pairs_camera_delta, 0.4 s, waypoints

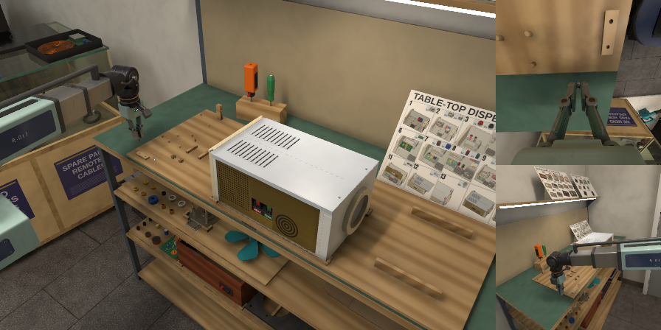R -402 -111 1468, 3 80 60, -63 48 -61, 7. Base. Camera 829, -2 -80 -60

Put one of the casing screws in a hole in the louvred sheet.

position x=+17 y=-76 z=-77 rotation rx=-0.1 ry=-2.1 rz=-1.5 grip=-7 | base forward=+0 left=+0 turn_left=+0.0
